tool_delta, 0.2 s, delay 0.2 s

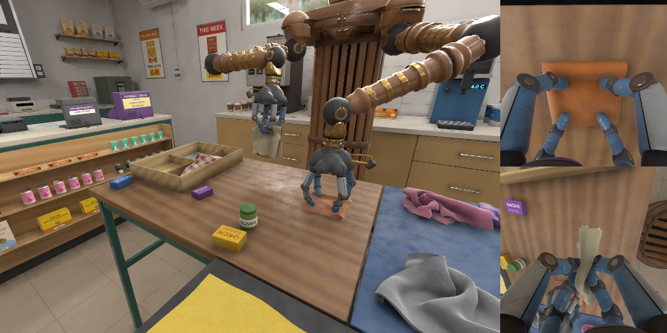R 67 194 919, -12 98 -18, 97 15 18, 6, tips 0 -15 176, 12 1 175, 1 11 174, -13 -2 175. L 246 371 657, 0 100 0, 19 0 -98, 81, tips 0 50 179, 50 0 178, 0 -50 179, -50 0 179. Base. Camera 391, -1 36 93, 100 2 0

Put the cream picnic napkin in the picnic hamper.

R521433504500501500494t500509495i487498492m499487492r513502492 L504458500500500500501t500500500i500500500m500499500r500500500 B500500500
